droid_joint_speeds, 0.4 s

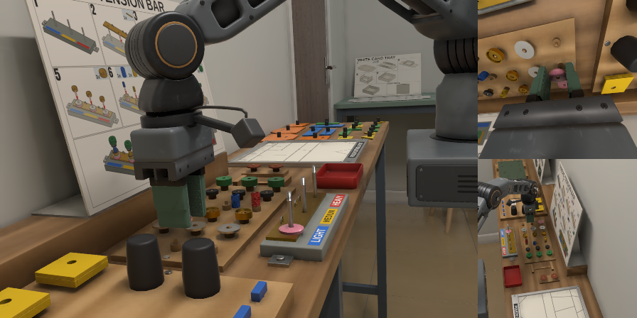R joints -52 57 61 0 63 53, 429 467 47, 0 0 -100, 2 100 0, 29. Torso joints 483. Camera 182 906 202, 36 -91 -19, -93 -35 -8

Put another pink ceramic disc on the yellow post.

[-0.05, -0.70, 1.06, 0.00, -0.35, 0.05, 0.80, 0.000]
